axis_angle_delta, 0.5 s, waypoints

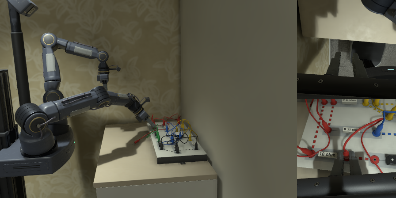R 622 289 861, 65 11 -75, 17 -99 0, 11. L 342 323 1068, 1 0 -100, 0 -100 0, 25. Base. Camera 461 -1405 1371, 8 98 -20, 100 -9 -3

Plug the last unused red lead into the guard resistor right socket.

right position: -0.4 -0.2 -2.0; rotation: -0.29 0.96 0.01 1.9; gripper: 0.0
left position: 0.0 0.0 0.0; rotation: 0.52 -0.70 -0.50 0.3
base: 0.0 0.0 0.0
